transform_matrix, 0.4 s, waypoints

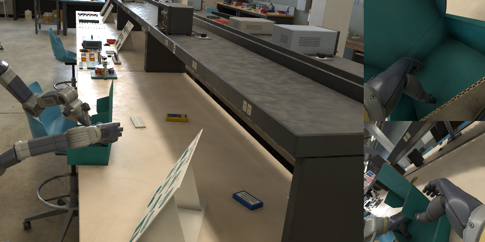R 531 -234 1044, 5 97 -25, 100 -6 -1, 63, tips 14 5 124, 21 83 125, 4 83 125, -12 83 122, -27 86 109. L 497 -76 899, -4 2 -100, -93 36 4, 94, tips 15 8 124, 21 -101 126, 4 -101 125, -12 -101 121, -28 -99 105. Base. Camera 279 -1758 1623, 33 88 -33, 94 -33 7
right matrix: 0.021 0.998 0.052 0.531 0.254 -0.056 0.966 -0.234 0.967 -0.007 -0.254 1.044; gripper: 0.063; thumb: 0.014 0.005 0.124; index: 0.021 0.083 0.125; middle: 0.004 0.083 0.125; ring: -0.012 0.083 0.122; little: -0.027 0.086 0.109
left matrix: -0.360 -0.932 -0.038 0.497 -0.933 0.360 0.020 -0.076 -0.005 0.043 -0.999 0.899; gripper: 0.094; thumb: 0.015 0.008 0.124; index: 0.021 -0.101 0.126; middle: 0.004 -0.101 0.125; ring: -0.012 -0.101 0.121; little: -0.028 -0.099 0.105
base: 0.000 0.000 0.000

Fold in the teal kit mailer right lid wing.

right matrix: 0.022 0.998 0.056 0.534 0.251 -0.059 0.966 -0.233 0.968 -0.007 -0.252 1.044; gripper: 0.052; thumb: 0.016 0.011 0.125; index: 0.021 0.078 0.125; middle: 0.004 0.079 0.125; ring: -0.012 0.079 0.122; little: -0.027 0.081 0.109
left matrix: -0.362 -0.927 -0.100 0.492 -0.932 0.360 0.035 -0.074 0.003 0.106 -0.994 0.885; middle: 0.004 -0.101 0.127
base: 0.001 0.000 0.000
